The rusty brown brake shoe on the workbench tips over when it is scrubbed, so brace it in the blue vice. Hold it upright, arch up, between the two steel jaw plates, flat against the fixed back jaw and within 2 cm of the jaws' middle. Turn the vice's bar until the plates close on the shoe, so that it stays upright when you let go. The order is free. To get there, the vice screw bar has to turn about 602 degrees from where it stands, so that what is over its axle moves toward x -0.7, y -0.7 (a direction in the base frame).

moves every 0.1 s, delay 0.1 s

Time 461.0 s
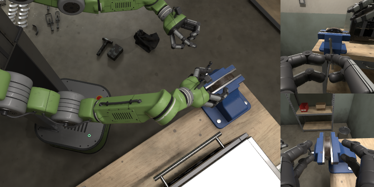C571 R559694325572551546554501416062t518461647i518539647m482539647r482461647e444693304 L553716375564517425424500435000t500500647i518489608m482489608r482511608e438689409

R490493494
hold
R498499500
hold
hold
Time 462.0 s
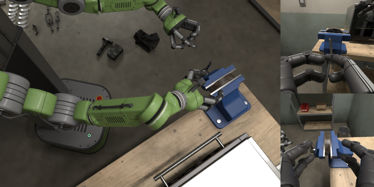C571 R555691322572551547554501416062t518461647i518539647m482539647r482461647e442693303 L553716374565517425424500435000t500500647i518489608m482489608r482511608e438689409

R499499500
done
